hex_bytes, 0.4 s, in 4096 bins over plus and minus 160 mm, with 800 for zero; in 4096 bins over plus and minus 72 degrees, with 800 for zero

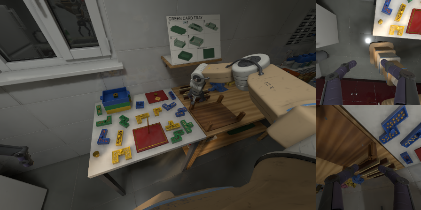R 277 521 618, 26 85 46, -87 0 50, 47, tips 0 -32 146, 0 31 147. L -379 311 93, 0 100 0, 90 0 44, 59, tips 0 38 146, 0 -38 146. Base. Head -26 43. Camera 1477, 0 68 73, 100 0 0

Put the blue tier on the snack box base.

8028047FC800800800A018008008008008008008047FA803800800800869800800800800800800870766891800800
